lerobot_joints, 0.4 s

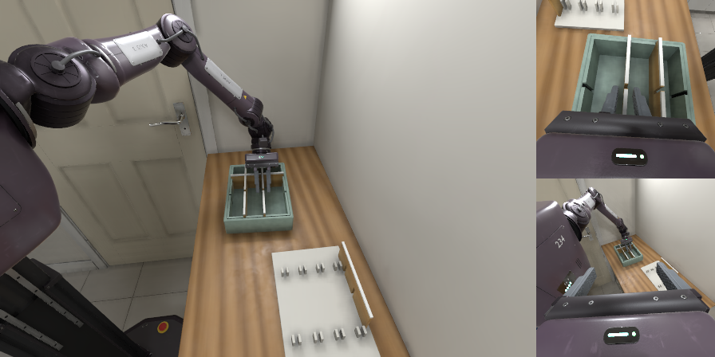R joints 50 68 -13 135 -55 46 -91, 317 -62 516, -10 92 -38, 99 11 0, 110. L joints 40 97 -98 74 -17 59 -155, 272 559 68, 30 -60 -74, -90 -44 0, 26. Torso joints 839. Base. Camera 547 5 635, -32 69 -64, 92 40 -2
{"right_j1.pos": 50.3, "right_j2.pos": 68.0, "right_j3.pos": -13.1, "right_j4.pos": 135.3, "right_j5.pos": -55.1, "right_j6.pos": 46.2, "right_j7.pos": -90.7, "right_grip.pos": 100, "left_j1.pos": 39.8, "left_j2.pos": 96.6, "left_j3.pos": -97.8, "left_j4.pos": 73.6, "left_j5.pos": -16.8, "left_j6.pos": 58.9, "left_j7.pos": -155.5, "left_grip.pos": 23, "t1.pos": 839.0, "forward.pos": 0.0, "left.pos": 0.0, "turn_left.pos": 0.0}

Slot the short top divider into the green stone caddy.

{"right_j1.pos": 50.1, "right_j2.pos": 68.1, "right_j3.pos": -13.0, "right_j4.pos": 135.3, "right_j5.pos": -55.0, "right_j6.pos": 46.2, "right_j7.pos": -90.7, "right_grip.pos": 100, "left_j1.pos": 39.4, "left_j2.pos": 98.2, "left_j3.pos": -96.0, "left_j4.pos": 75.1, "left_j5.pos": -19.0, "left_j6.pos": 58.8, "left_j7.pos": -156.5, "left_grip.pos": 24, "t1.pos": 839.1, "forward.pos": 0.0, "left.pos": 0.0, "turn_left.pos": 0.0}
